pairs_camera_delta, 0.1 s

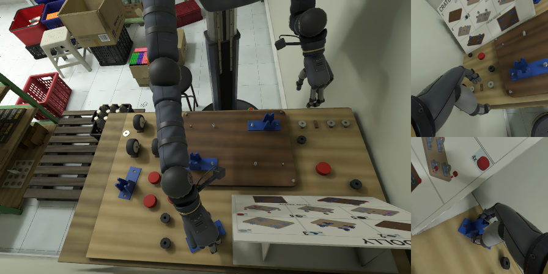R 14 273 600, 10 50 86, 45 75 -49, 34, tips 14 22 126, 21 71 127, 3 71 128, -9 33 67, -19 34 61. L 339 -142 711, 11 48 87, -27 -83 49, 63, tips 15 -8 124, 21 -85 125, 4 -86 125, -9 -33 67, -20 -34 61. Camera 1548, -11 -50 -86

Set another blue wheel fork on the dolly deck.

R: position x=-1 y=-3 z=-5 rotation rx=+0.1 ry=+0.0 rz=+0.0 grip=-15 thumb thumb_x=+3 thumb_y=+43 thumb_z=-15 index index_x=-1 index_y=-17 index_z=-5 middle middle_x=+1 middle_y=-16 middle_z=-5 ring ring_x=+0 ring_y=+0 ring_z=+0 little little_x=+1 little_y=+0 little_z=+0 | L: position x=+0 y=+1 z=+0 rotation rx=+0.0 ry=+0.0 rz=-0.1 grip=+1 thumb thumb_x=+0 thumb_y=+1 thumb_z=+0 index index_x=+0 index_y=+0 index_z=+0 middle middle_x=+0 middle_y=+0 middle_z=+0 ring ring_x=+0 ring_y=+0 ring_z=+0 little little_x=+1 little_y=+0 little_z=+0
